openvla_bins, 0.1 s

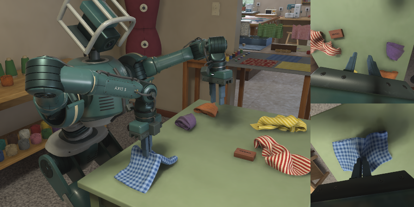R -27 158 973, 3 93 37, 60 -31 74, 4. L 237 -12 1136, 8 95 31, -59 -21 78, 31. Base. Camera 1362, -2 -94 -35

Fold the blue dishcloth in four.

128 127 128 128 128 128 13 128 128 128 128 128 128 73 128 128 128
